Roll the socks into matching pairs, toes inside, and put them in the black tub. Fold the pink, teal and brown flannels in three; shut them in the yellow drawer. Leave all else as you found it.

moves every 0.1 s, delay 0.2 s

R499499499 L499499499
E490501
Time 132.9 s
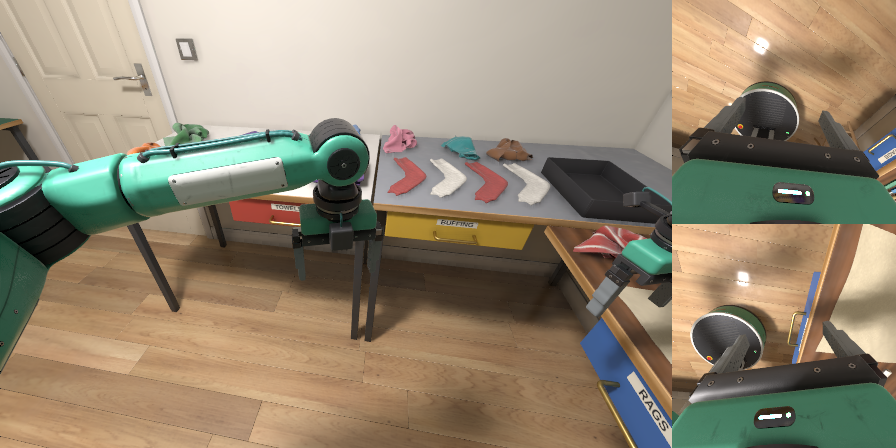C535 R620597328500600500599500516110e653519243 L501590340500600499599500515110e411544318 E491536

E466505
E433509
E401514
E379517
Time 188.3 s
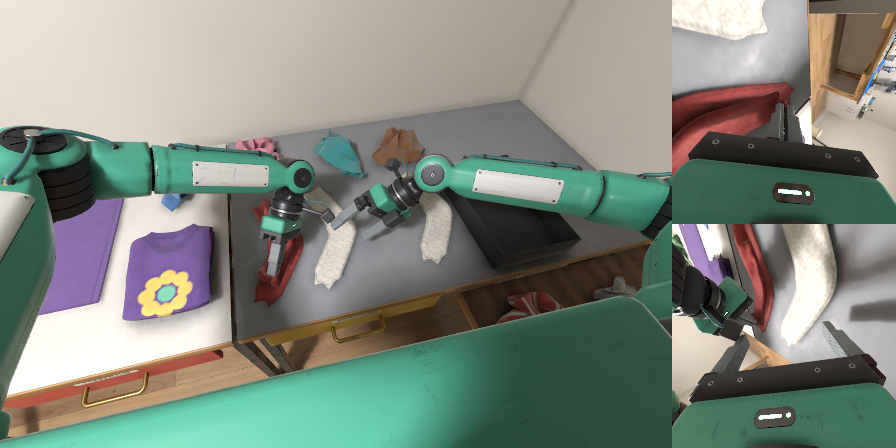C554 R508634343428567483563574524109e632581314 L466645322477567429479425437003e408565318 E488554

L500504501497501501500
L500504500498500501500
L499504500498500501500
L499504500497500501500
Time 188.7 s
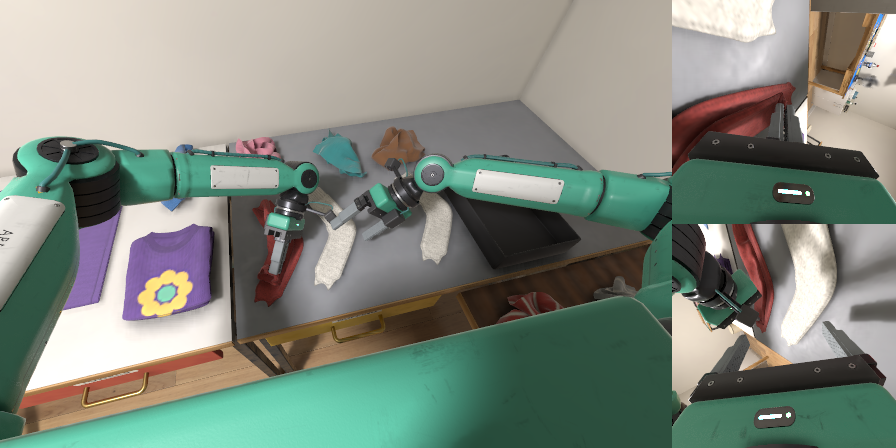C554 R508634342428567483563574524109e632581314 L466647323475559423481419444003e413569319 E488554

hold
hold
hold
hold
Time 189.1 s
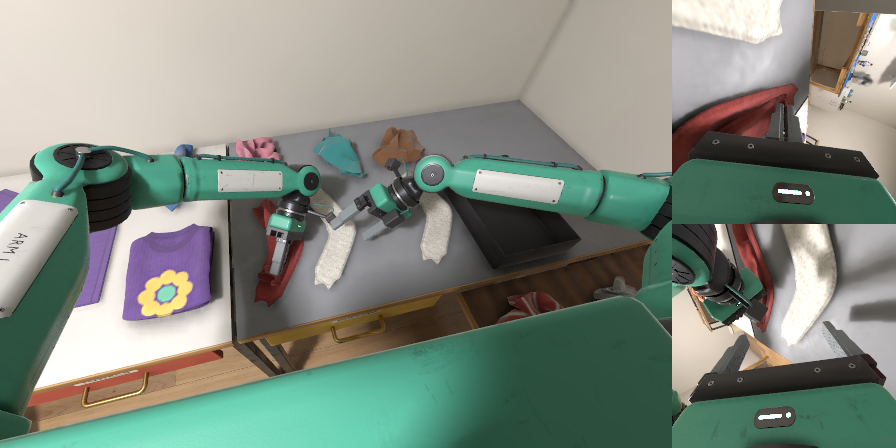C554 R508634343428567483563574525109e632581314 L466648323474556421483417447003e415572319 E488554

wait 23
L499498497501500499510
L499497496502500499515e496495500
L498497496502500499500e497493501
L499496498502500499517e497495500
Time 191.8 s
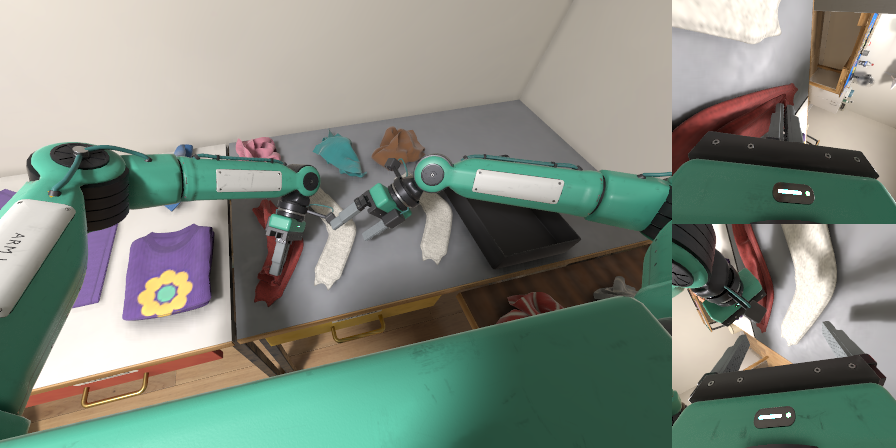C554 R508634342428567483563574524109e631581314 L466648323474556422482417447003e414571319 E488554

L500494502503500499500
L502493506504500499500
L503492509505500499500
L504491512505500498504
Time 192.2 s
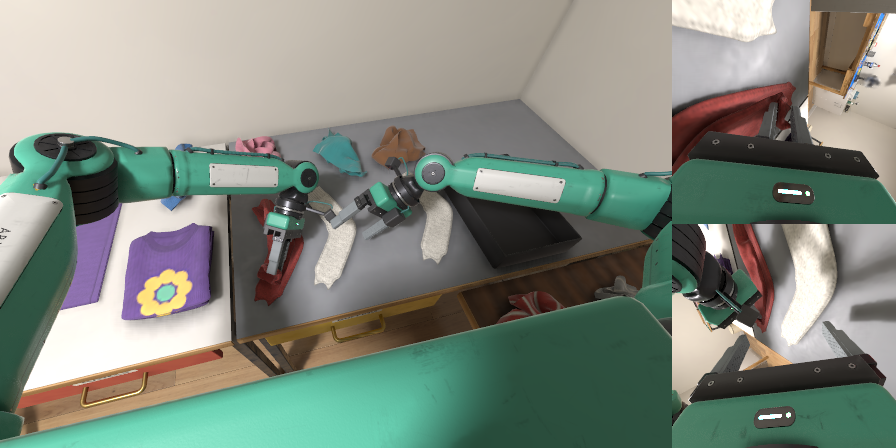C554 R508634343428567483563574525109e632581314 L466646323475560424481420443020e412567319 E488554

L503491511504500498500
L502491508505500498503
L501491503509500497500
L500491499514500496503e484482497
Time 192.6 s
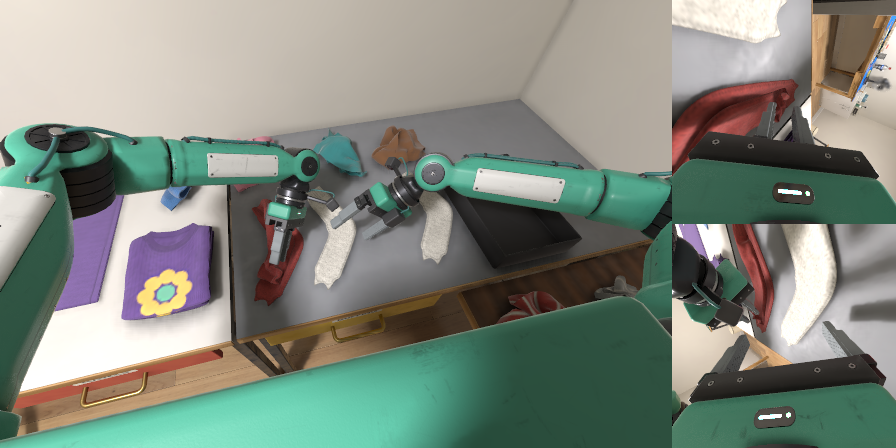C554 R508634343428567483563574524109e632581314 L468642328477566428479425438027e412564319 E488554

L499492497516500495500e480478495
L498492496516500495503
L498492496515500495500
R499500499 L497492494515500495503
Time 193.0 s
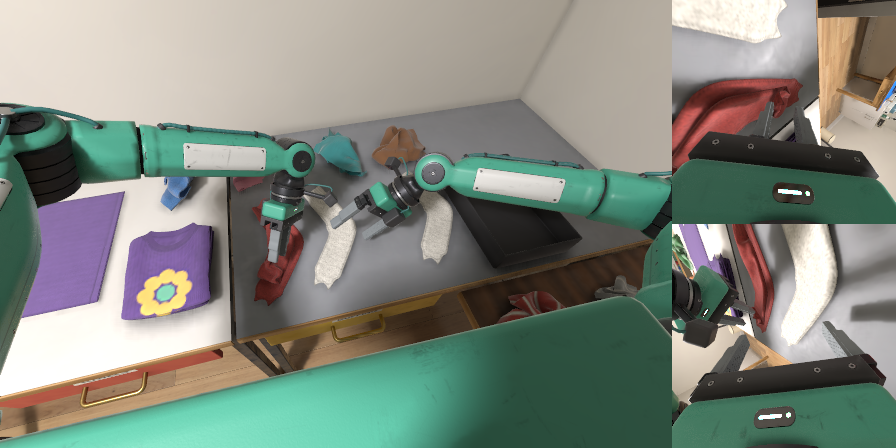C554 R508633342428567483563574525109e632581314 L468639328481580443475440424033e406557318 E488554

L496493491516500494500
L496493490514500495500
L498495493509500497500
hold
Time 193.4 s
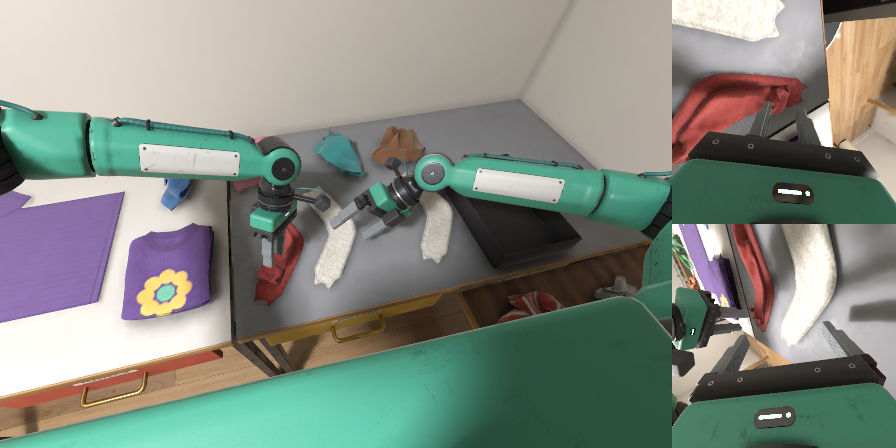C554 R508634343428567483563574524109e632581314 L467636326488592463471461413036e396550314 E488554

L500499499
hold
L499499498500500499497
L496501492504500498497e493496496
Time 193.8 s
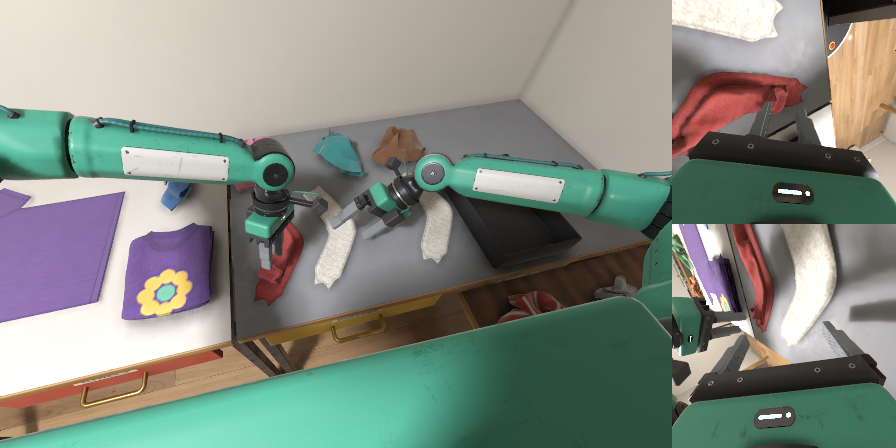C554 R508634343428567483563574524109e632581314 L467635325489594468470466411036e392548312 E488554

L494503486508500498500
L493504484510500497500
L494505484510500497500
L494506485510500496500
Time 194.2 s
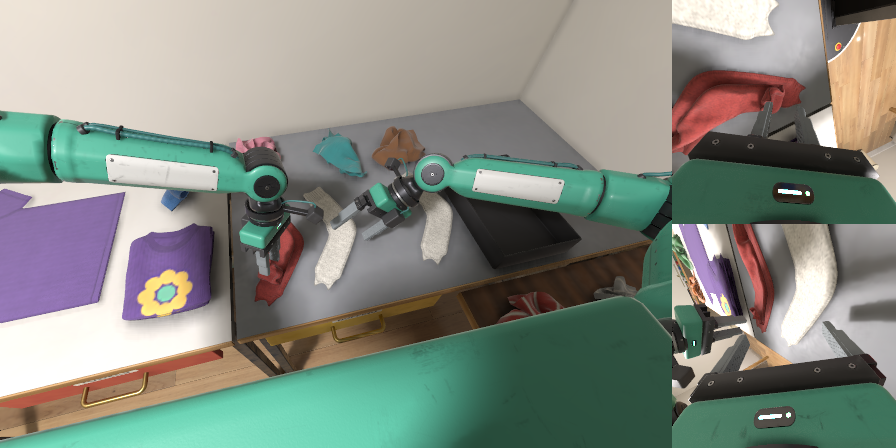C554 R508634343428567483563574525109e632581315 L466636321491596475469474409033e389546310 E488554

L495506487510500496496
L495507488509500497500
L496507490509500497500
L497507492510500497500
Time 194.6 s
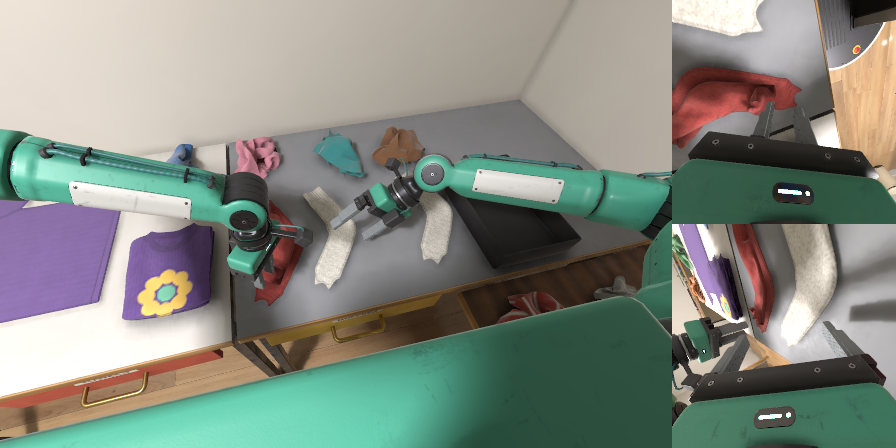C554 R508634343428567483563574524109e632581315 L463639316497599490468489406029e383546306 E488554

L498507494510500497500
L499508495507500497500
L499509496503500498497e499504499
L498510497502500499500e501505500
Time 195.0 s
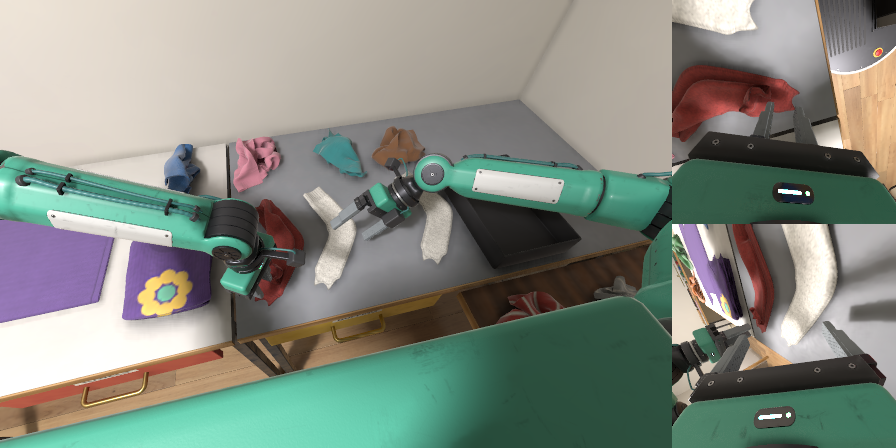C554 R508634343428567483563574524109e632581315 L462642313501600503468503405029e378548303 E488554

L499510498502500500500
L499511497502500500500
L499512498503500499500
L499513498
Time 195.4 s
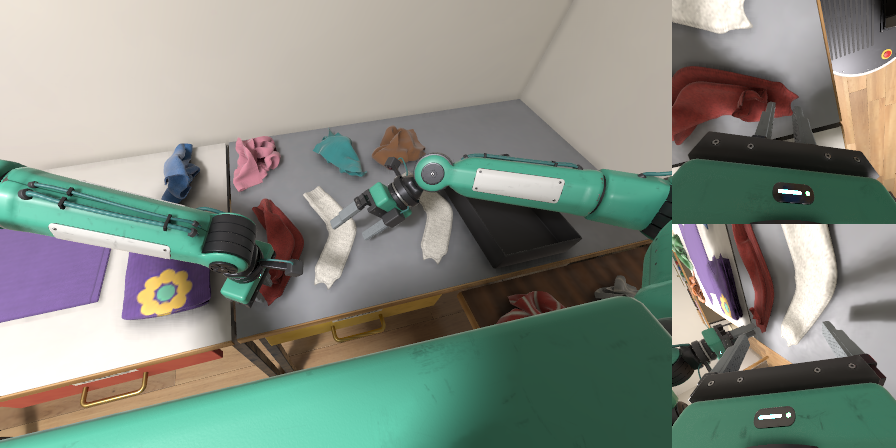C554 R508634343428567483563574524109e632581315 L462647312502600506468507405026e378550303 E488554

L499512498502500499496
L500507499
L500502499501500500495
hold
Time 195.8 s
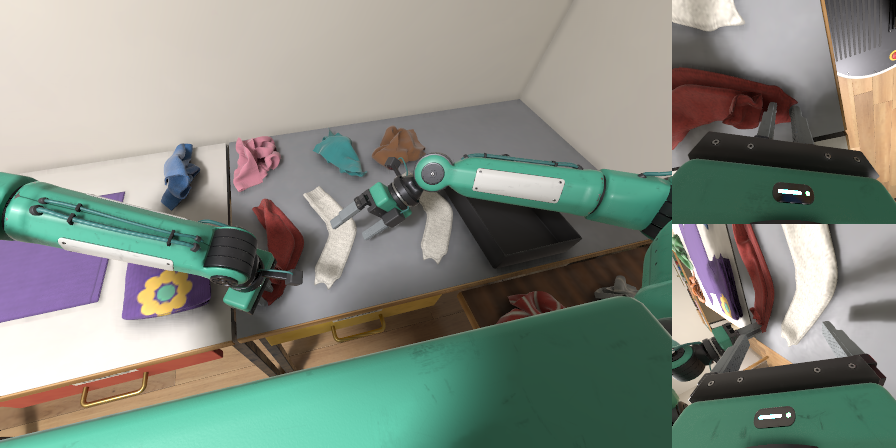C554 R508634343428567483563574525109e632581315 L462651311503599510468510406022e378554303 E488554

L499502500499500500495
hold
L499502499500499500497
hold
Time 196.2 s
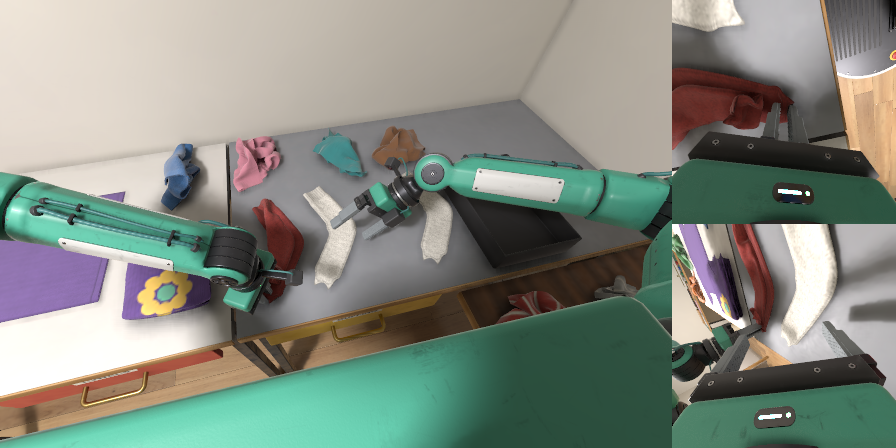C554 R508634343428567483563574525109e632581315 L462652312503600509468510406012e377554303 E488554

L499502499500500500497
hold
L499502499499500500497
hold
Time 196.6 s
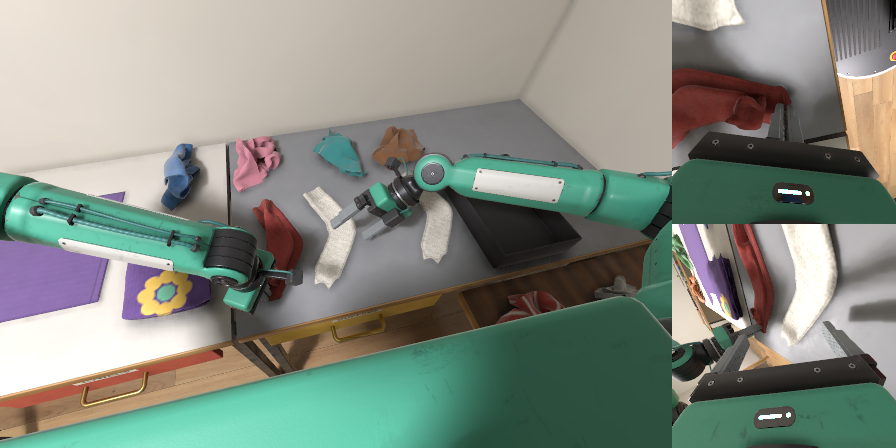C554 R508634343428567483563574525109e632581315 L462652312503600509469510406003e377555303 E488554

hold
L499502499500500501505
hold
hold
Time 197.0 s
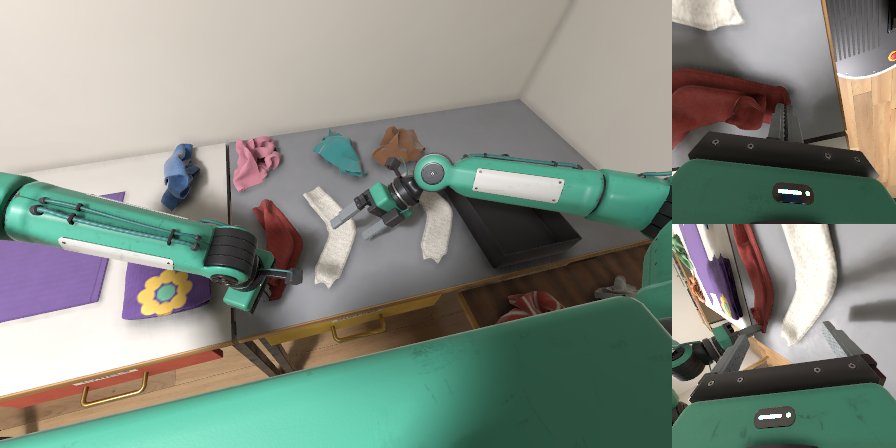C554 R508634343428567483563574525109e632581315 L462652312503600509469509405003e377554303 E488554

hold
hold
L499500499496500501500
L500497499493500502500
L500495500492500502500
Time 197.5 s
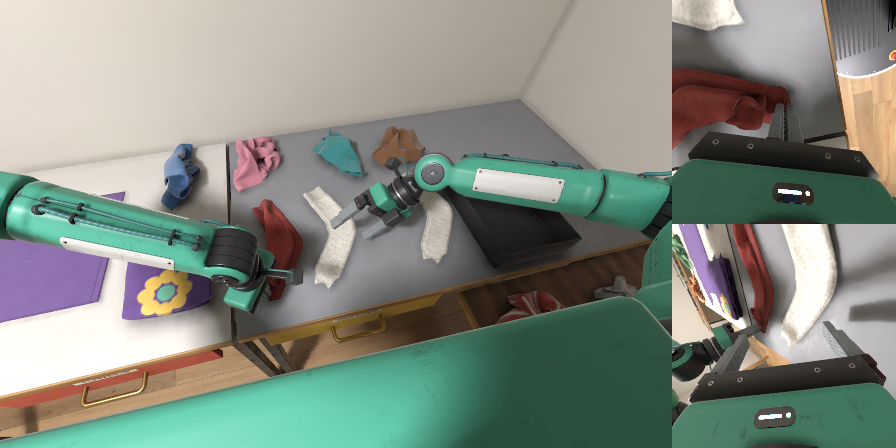C554 R508634343428567483563574525109e632581315 L462652312503600508469509405003e378554303 E488554

L500493500493500502500
L500493500493500503500
L500494500492500503500
L501494501489500504500
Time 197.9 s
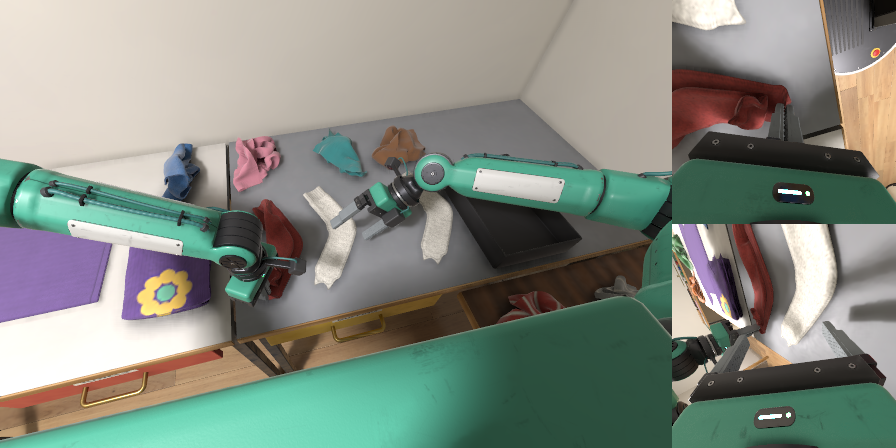C554 R508634343428567483563574524109e632581315 L462650312500600498468499405003e380552304 E488554

L501494502486500505500e515496510
L501494503484500505500
L501494503483500505500
L501494503483500505500
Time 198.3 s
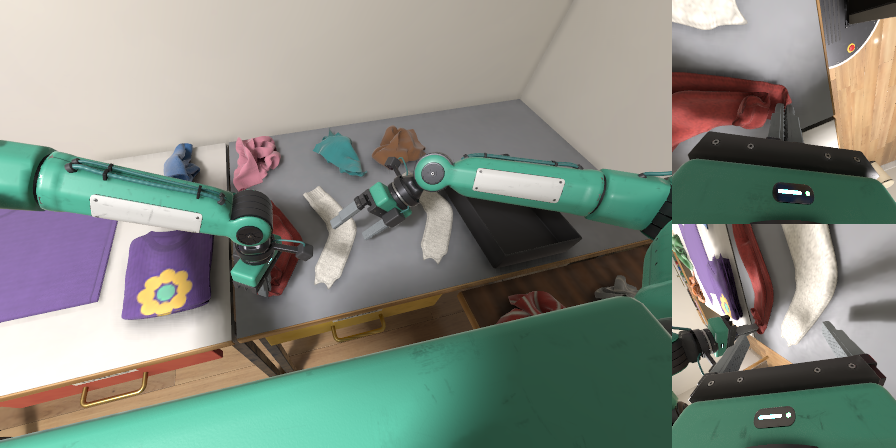C554 R508634343428567483563574524109e632581315 L462647313493598480469478407003e385550308 E488554

L501495503485500505500
L501497502491500503500
hold
hold
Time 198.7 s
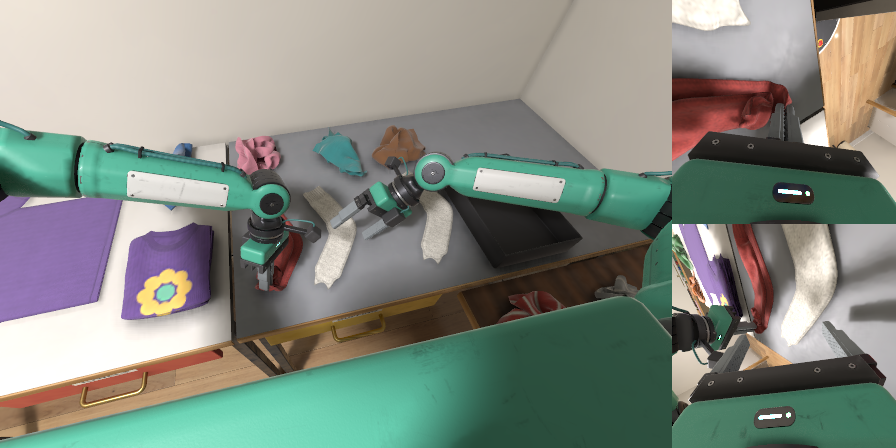C554 R508633343428567483563574524109e632581315 L463645315486590458472456415003e391552312 E488554

hold
L500498502494500502500
L501497505488500504500
L502497507485500505500
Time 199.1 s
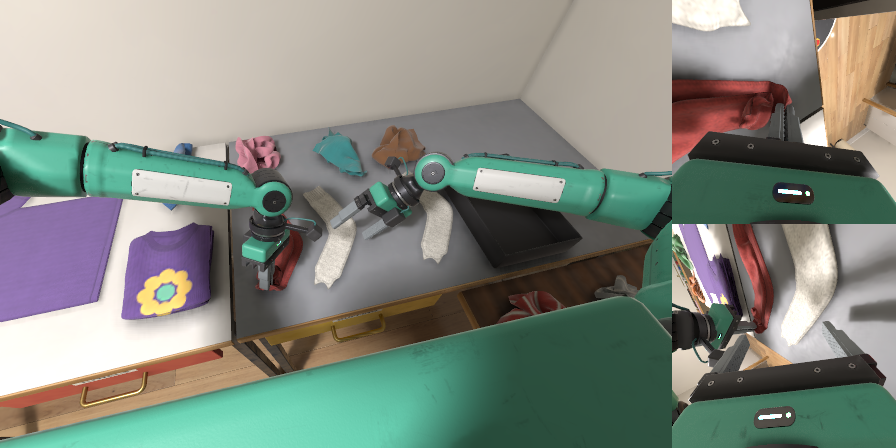C554 R508633343428567483563574525109e632581315 L463645315486589457472455415003e392553312 E488554

L502498506485500505500e523510510
Re499497502 L501499506485500505500
L501498506486500505500
L501499505489500504500
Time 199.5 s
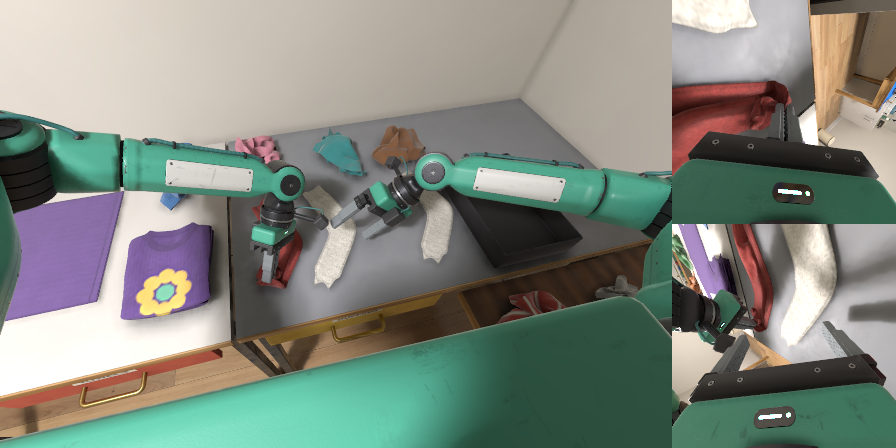C554 R508633343428567483563574524109e632580314 L464644318480576438476435428003e400556316 E488554

L501501505492501503500
L501502506494501502500
L501503505494500502500
L501503505493500502500
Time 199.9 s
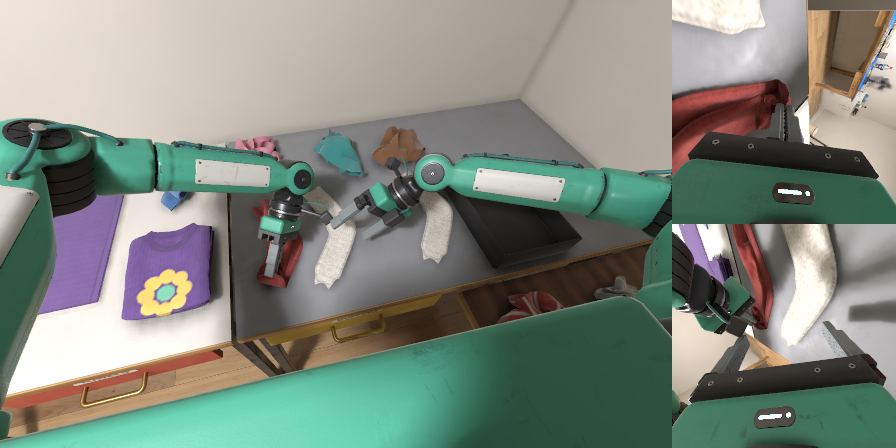C554 R508634343428567483563574524109e632580315 L465644321476564427480423439003e408562318 E488554

L501503505494500502500
L501502503496500501500
hold
hold
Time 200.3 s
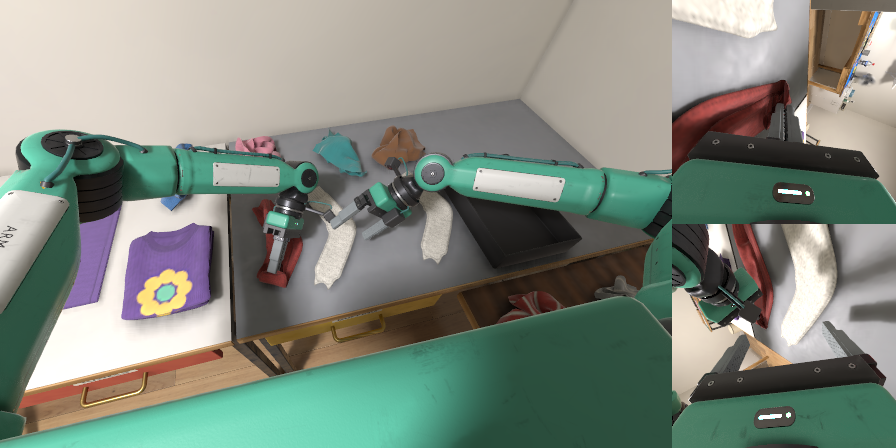C554 R508634343428567483563574524109e632580315 L465646323474557422482418446003e414567319 E488554

L499500498
hold
hold
L499499499
L499499499501500500510
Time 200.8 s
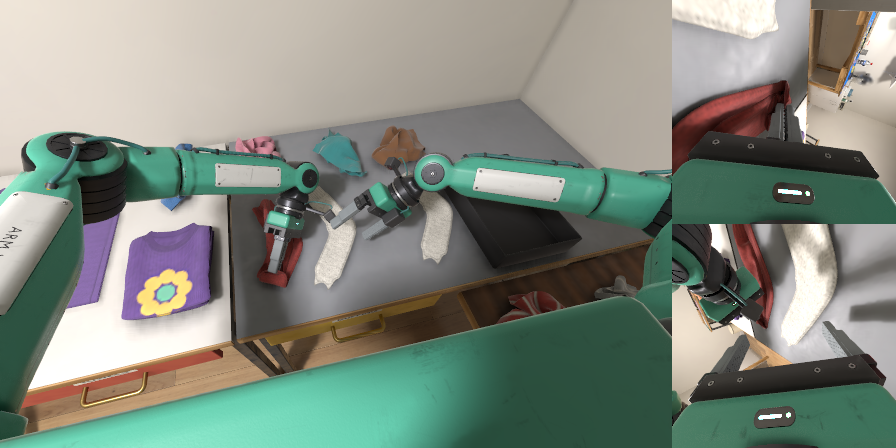C554 R508634343428567483563574525109e632580315 L466646324474556421482417447003e415568320 E488554

L499498498501500500507
L499498497502500500505
L499497497502500499500
L499496498502500499510
L500495501503500499500
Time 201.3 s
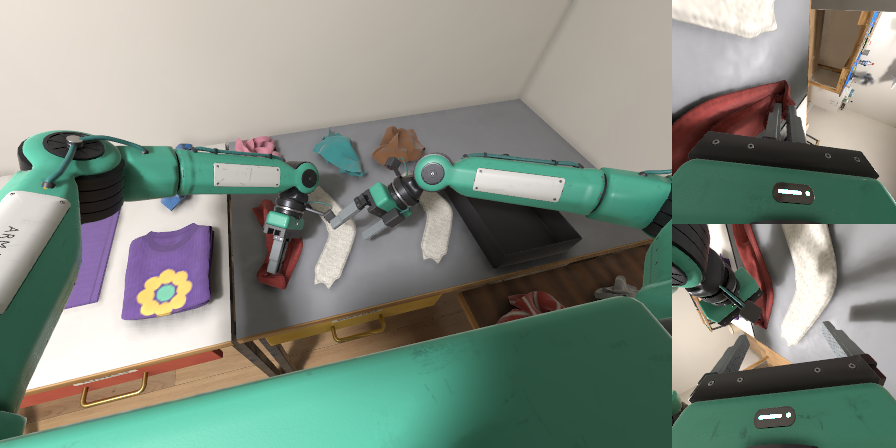C554 R508634342428567483563574524109e632580315 L465646323474557422482418446009e414567319 E488554

L501494505504500499500
L503492509505500498500
L504491511505500498505
L503491510505500499500
